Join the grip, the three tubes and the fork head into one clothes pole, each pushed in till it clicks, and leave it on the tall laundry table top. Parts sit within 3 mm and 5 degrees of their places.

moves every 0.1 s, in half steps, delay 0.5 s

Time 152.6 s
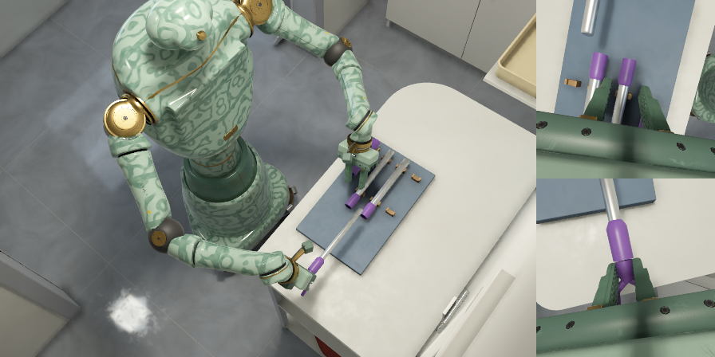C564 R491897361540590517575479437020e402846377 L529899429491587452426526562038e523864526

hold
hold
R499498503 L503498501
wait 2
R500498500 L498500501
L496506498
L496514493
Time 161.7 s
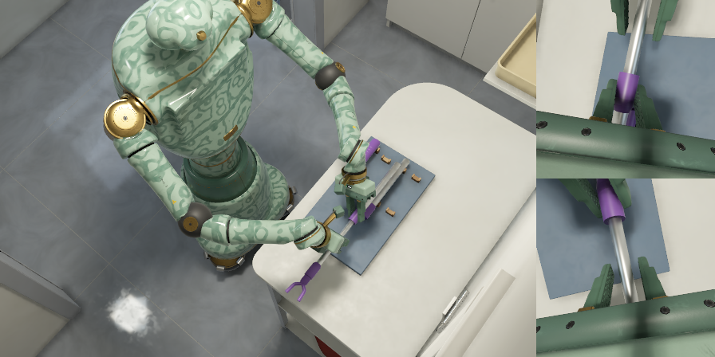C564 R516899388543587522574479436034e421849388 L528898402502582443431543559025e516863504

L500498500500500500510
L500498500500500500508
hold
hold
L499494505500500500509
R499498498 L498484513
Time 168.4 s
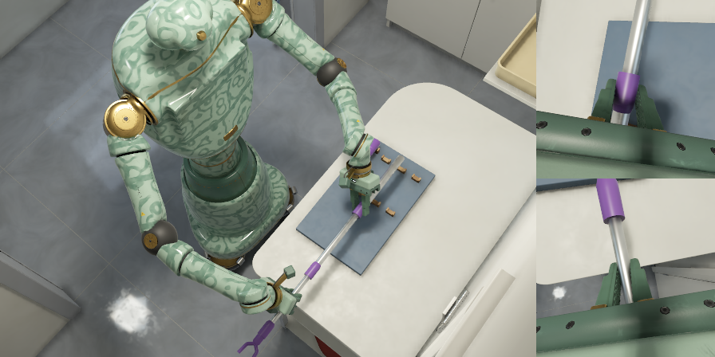C564 R482899349543587523575479437014e398847376 L531898407502583444431542559027e517864508

R512498516501500497500 L482496485497502502500
R517498520 L479496480
R521498525502498496500 L475494477
R522498526 L473494478
hold
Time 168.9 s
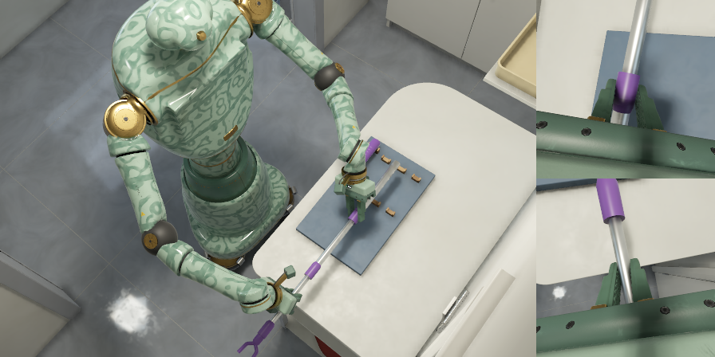C564 R482899349543587522575479437014e398847376 L528898403503583444431542559027e515864504

R520498526 L475494482
R517498520 L480494486
R510498513503498498500 L487494494
R503498505 L493494500495502503500
R500500500 L497494502497502502500
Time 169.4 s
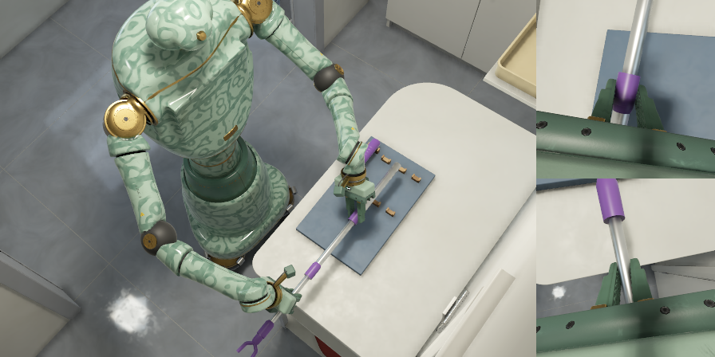C564 R482899349543588521574479436014e398847376 L528898402504583445431542559027e515864503

R496500498 L500496504
hold
R496498498500500500500
hold
hold
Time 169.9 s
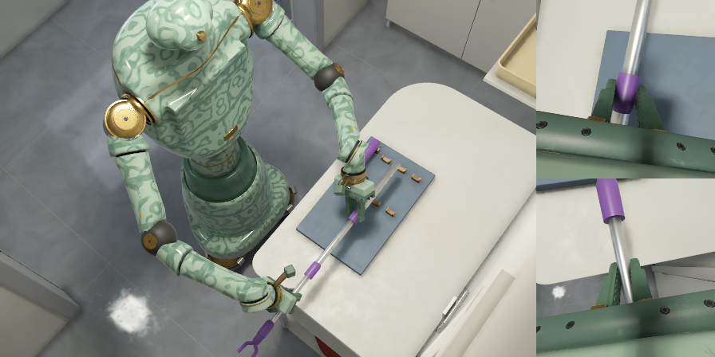C564 R482899349543587522575479437014e398847376 L527898403503583444431542559027e515864504

R498498501
hold
hold
hold
R498498501
hold
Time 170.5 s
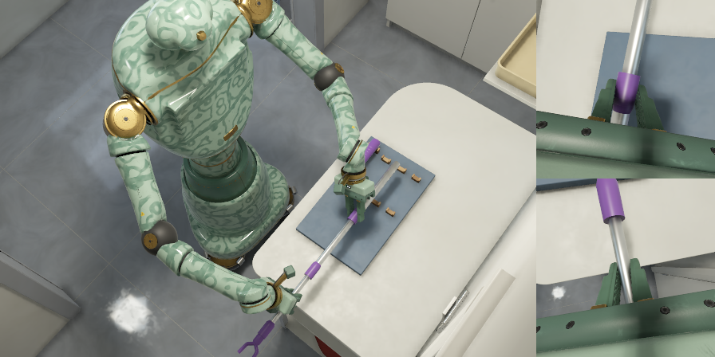C564 R482899349544587522575479437014e398847376 L527898403503582443431542559027e515864504

hold
L499498503
R500498500500500500510
R500498500500500500508
R498498501500500500521
R504498507
R513498518502500499500
R530498540
R549496564
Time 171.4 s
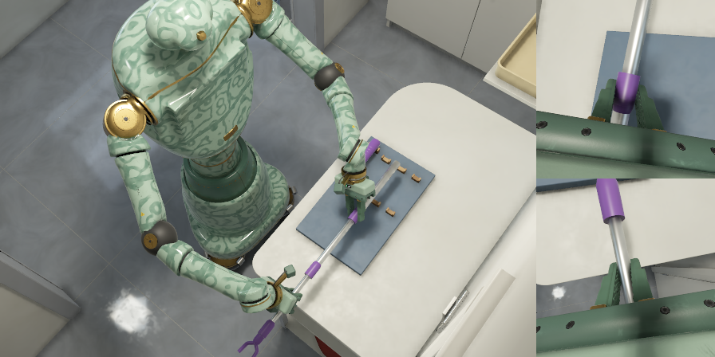C564 R483899349543587522575479437025e398847376 L528898403503583444431542559027e515864504

R562496577
R567494583
R568494585
R567494586
R566494584
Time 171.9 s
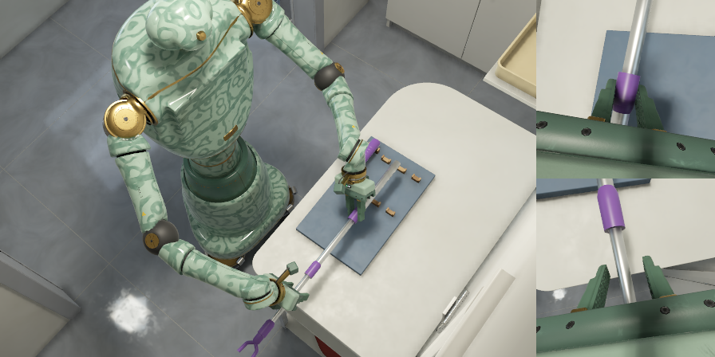C564 R486899353544587523575479437046e399848377 L528898403503583444431542559027e515864504

R565494583502498499488
R554494568
R539496551
R521498527
R506498510
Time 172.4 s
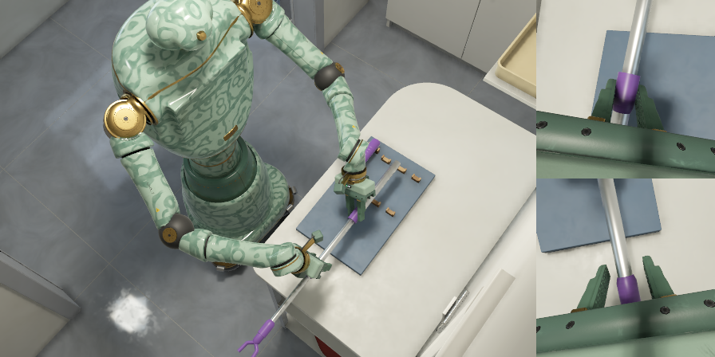C564 R503898374544587523575479437046e410849382 L528898403503583444431542559027e515864504

hold
R500498500499500498466
hold
hold
hold
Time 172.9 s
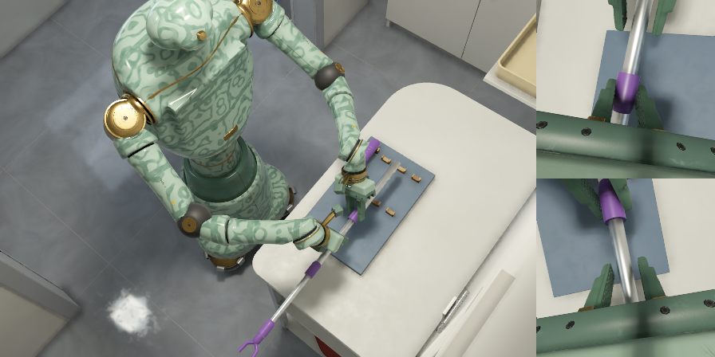C564 R515897389543587524575480437034e420849388 L528898403503583444431542559027e515864504

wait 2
L498498501501502502510
L498498501500502500508
L498498501498500501500
hold
R498498501 L499496503500500500509
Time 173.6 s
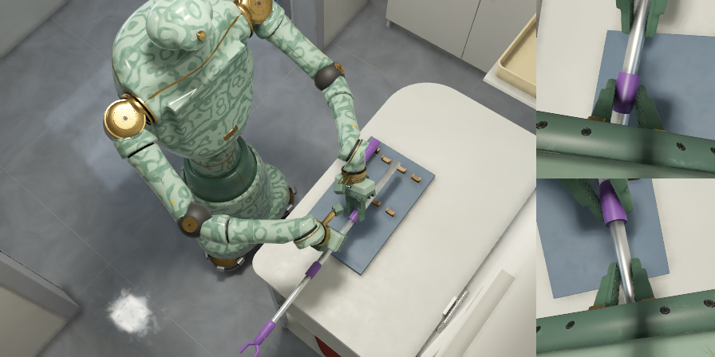C564 R516897389544587524575479437017e420849388 L528898403503582443431543559027e515864504

R497498499 L499488510
R491498493 L499476522
R479496475 L501464541501500502500
R463496457 L501460562502500503500
R446496436500502500500 L506470585506500506500
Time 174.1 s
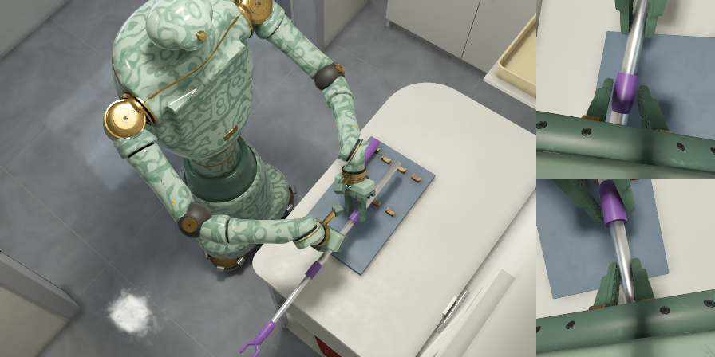C564 R516897389544586524575479437017e420849388 L527897403502582443431542559035e515864505

R436498426 L508484600508500509500
R438498425 L509494611509500511500
R448496440 L509500615510502513500
R469496463 L510502617510502513500
R484498481 L511504614510500513500
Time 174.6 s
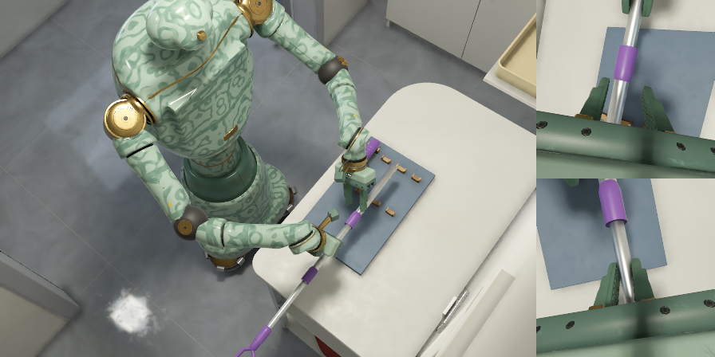C564 R512897384544586524575479437017e417850386 L528891411502583444431541559044e519864511

R493498492 L510510601509500511500
L507520579506500510500
L503536545
L498548517502500503500
L497544499
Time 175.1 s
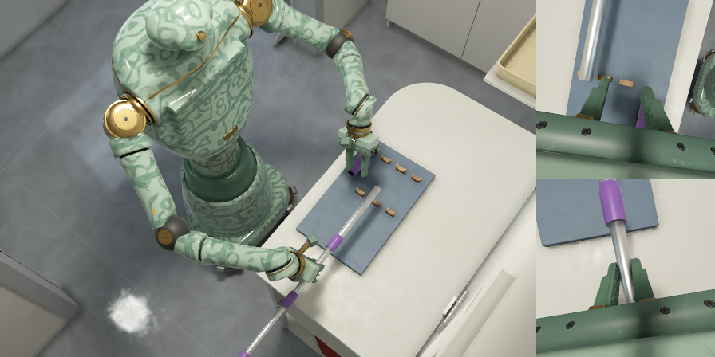C564 R498896369545586524574479437017e406849380 L530889439494586450428531562044e525861535

L498530497
L498514497
hold
hold
hold
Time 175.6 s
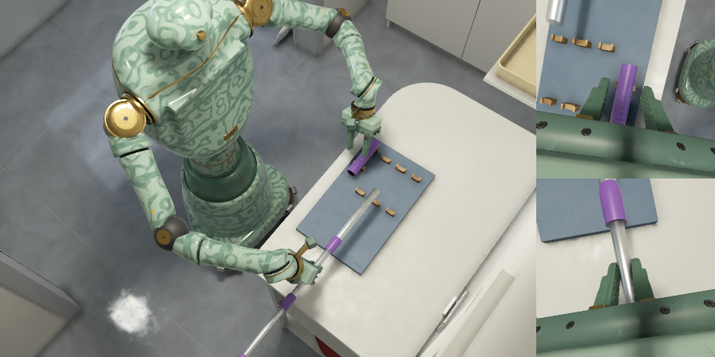C564 R497896368545586524574479437017e405849380 L532896455488588454426523563044e524860550

L498506497502500499500
L496516493
L494530485
L493540481
L493542481
L493536481
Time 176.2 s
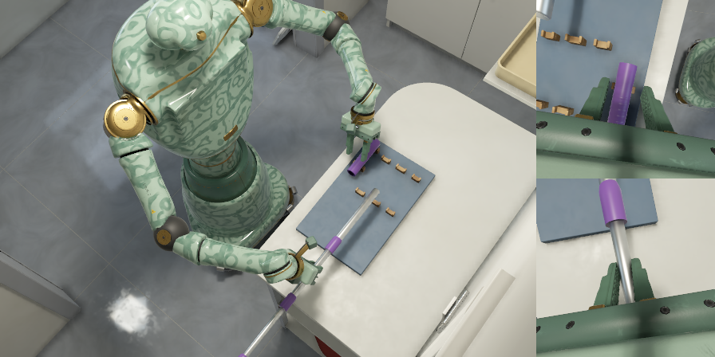C564 R497896368545586524574479437017e405849380 L532900454488588454426523563044e522861549

L495530484e484520481
L496524489e486518485
L496518493
L497512495
hold
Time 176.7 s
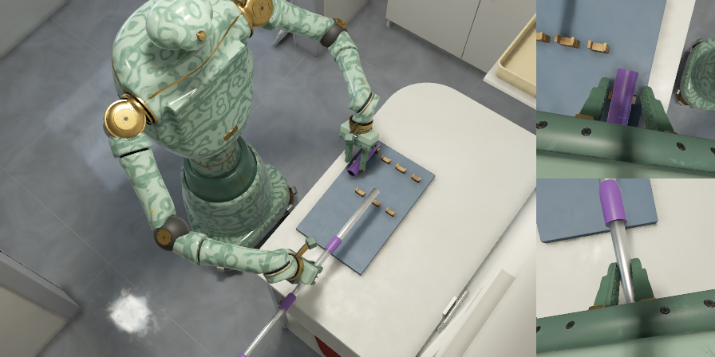C564 R497896368545586524574479437017e405849380 L531908451488588455426522563044e520866545

hold
hold
L500500500502500499460
L500500500502500499460
L498500501500500500470
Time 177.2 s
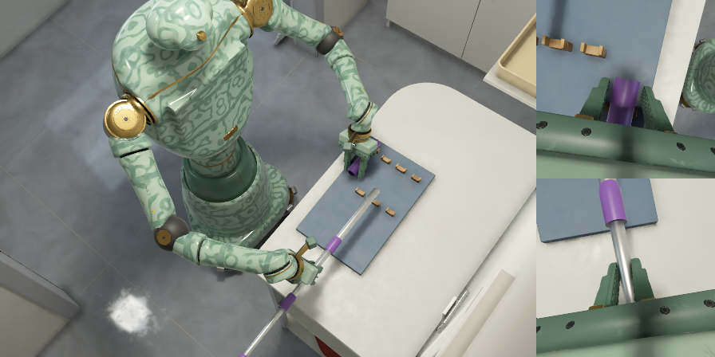C564 R497896368545586524574479437017e405849380 L530914447488588455426522563044e517869542

hold
hold
hold
hold
L499492503
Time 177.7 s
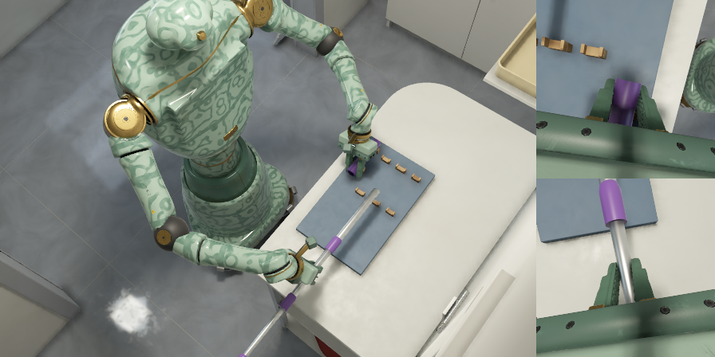C564 R497896368545586524574479437017e405849380 L530915447488589455426522563030e517869541

L501482502
L506462494499500498500
L514448485497500495500
L531442470492500491500
L546446457490500487500
L559458442487500486500
L567470435486500485500
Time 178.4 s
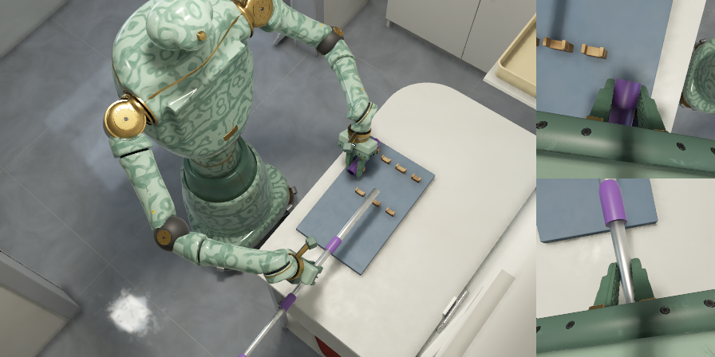C564 R498897368545586524574479437017e405849380 L530914447488588455426522563030e518869542

L557482439487500486500
L539488447491498489500
L518492464493498492500
L504494479
hold
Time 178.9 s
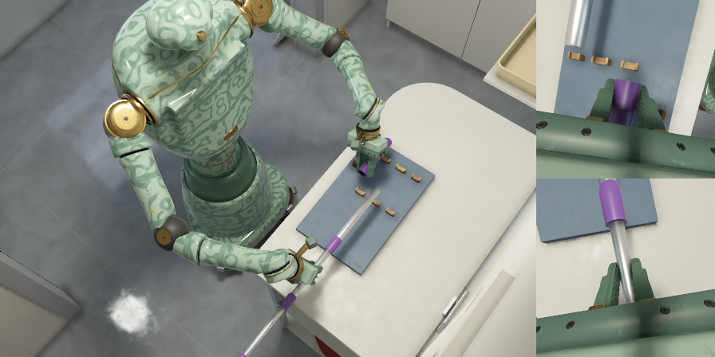C564 R497896368545586524574479437017e405849380 L539901438495586449428532561030e522865535

L499500498
hold
hold
L498498497502500499500
L497498495
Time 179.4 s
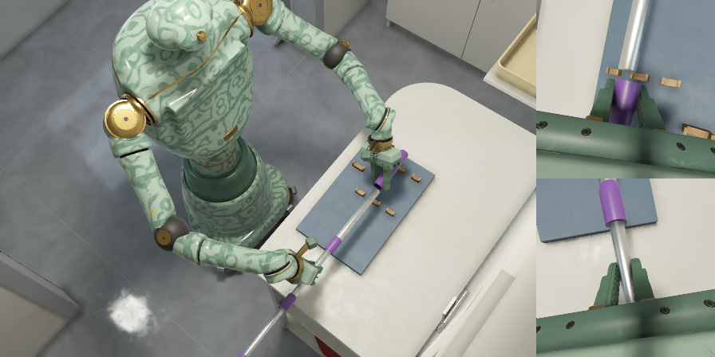C564 R497896368545586524574479437017e405849380 L548898426502582443431542558030e522864524

L494498490
L492500486502502499500
L488500484
L486500485
L483498482
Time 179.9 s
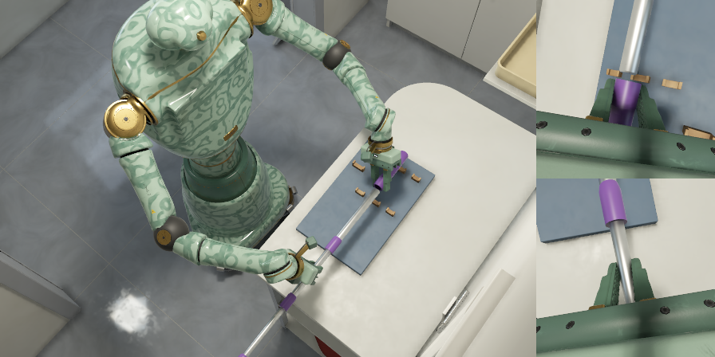C564 R497896368545586524574479437017e405849380 L548898426502582443431542558030e522864524

L482498481
R500498504 L483498482
R503498505502500499500 L485498483
R506498510 L487498486
R511496515503500498500 L485498486498500501500
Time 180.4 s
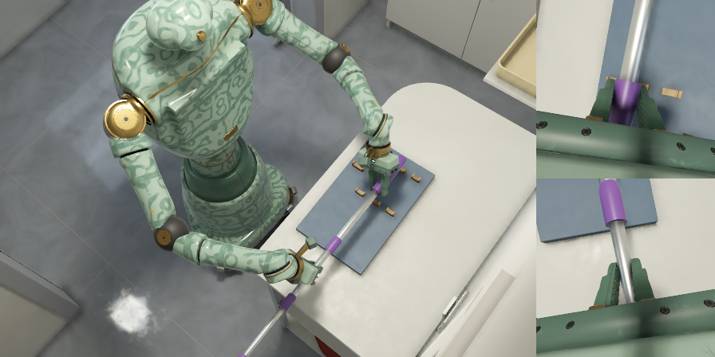C564 R497896368544586524574479437017e405849380 L546898422502583444432542560030e521864520

R515496521 L481498483497502502500
R520496526504498495500 L479498480
R521496527 L476496479
L475496477
R518494527 L477498481
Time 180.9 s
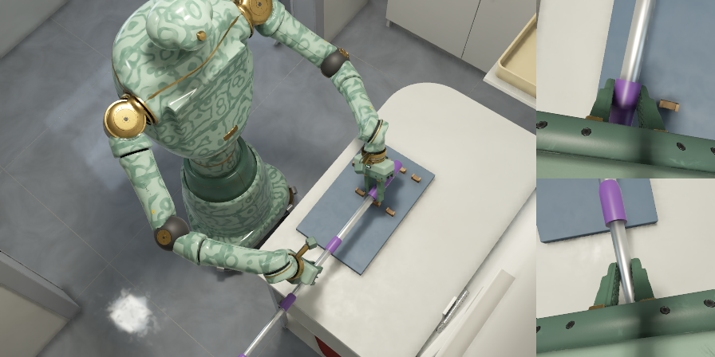C564 R497897368544586524574479436017e405849380 L542898418503583445431542559030e520864517

R514494524 L482498485
R509494516504498495500 L486498492497502502500
R502496508503498498500 L493498500
R499496503 L497498502498502501500
R497498499502500499500 L502498503
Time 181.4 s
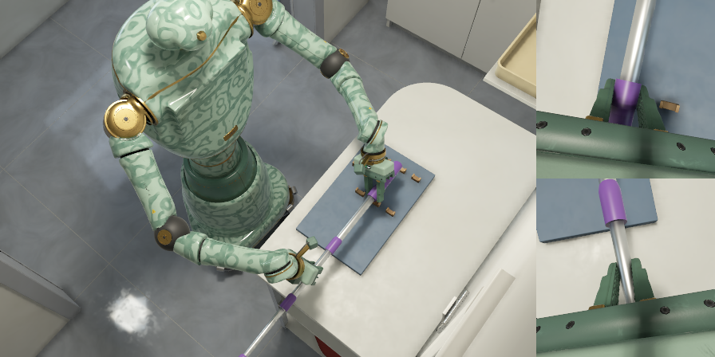C564 R498897367544587523574479436017e406849380 L542898417503583445431542559030e520864516

R496498498 L502498503
hold
hold
hold
B502504501
